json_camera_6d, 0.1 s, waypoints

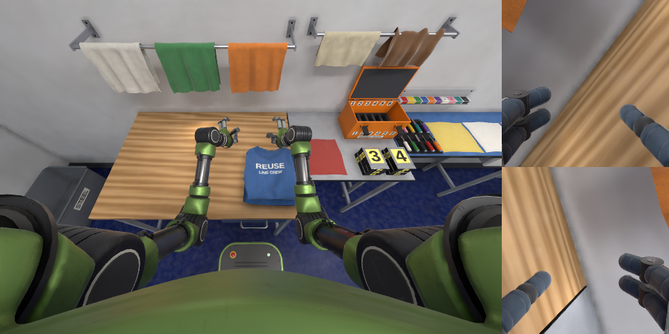R 120 -204 865, -24 -61 76, 21 -79 -57, 64, tips 0 -41 146, 12 39 147, -12 39 147. L -102 -202 864, 13 -60 79, 53 72 45, 65, tips 0 41 145, 12 -40 146, -12 -40 146. Base. Head 0 60. Camera 1682, 0 -50 -87
{"right": {"position": [0.120, -0.204, 0.865], "rotation": [-0.947, -0.022, -0.320, 0.211, -0.795, -0.569], "gripper": 0.064, "thumb": [0.000, -0.041, 0.146], "index": [0.012, 0.039, 0.147], "middle": [-0.012, 0.039, 0.147]}, "left": {"position": [-0.102, -0.202, 0.864], "rotation": [0.839, -0.359, -0.409, 0.528, 0.718, 0.453], "gripper": 0.065, "thumb": [0.000, 0.041, 0.145], "index": [0.012, -0.040, 0.146], "middle": [-0.012, -0.040, 0.146]}, "base": [0.000, 0.000, 0.000], "head": [-0.002, 1.049]}

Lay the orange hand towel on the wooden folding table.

{"right": {"position": [0.124, -0.217, 0.861], "rotation": [-0.928, 0.199, -0.316, 0.085, -0.712, -0.697], "gripper": 0.065, "thumb": [0.000, -0.042, 0.145], "index": [0.012, 0.039, 0.147], "middle": [-0.012, 0.039, 0.147]}, "left": {"position": [-0.091, -0.212, 0.859], "rotation": [0.924, 0.054, -0.378, 0.226, 0.720, 0.656], "gripper": 0.064, "thumb": [0.000, 0.041, 0.145], "index": [0.012, -0.040, 0.146], "middle": [-0.012, -0.041, 0.146]}, "base": [0.000, 0.001, 0.000], "head": [0.012, 1.043]}
